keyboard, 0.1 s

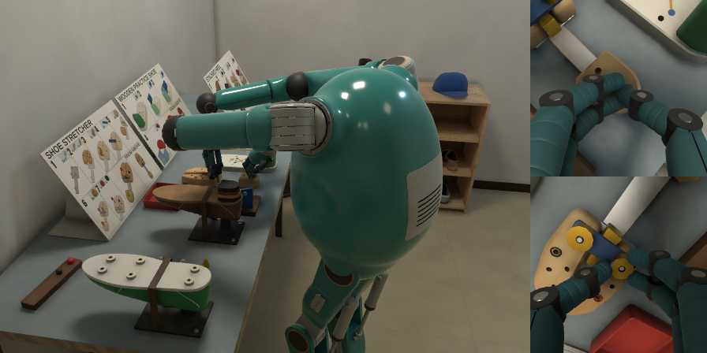R -182 779 1469, 0 100 -2, 48 -2 -88, 12, tips 0 -14 145, 12 15 146, -12 15 146. L -42 773 1453, -29 82 49, 86 0 50, 0, tips 0 6 145, 12 -3 146, -12 -3 146. Base. Camera 834, 0 48 88, 100 0 0

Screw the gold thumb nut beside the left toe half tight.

R> e11 x12
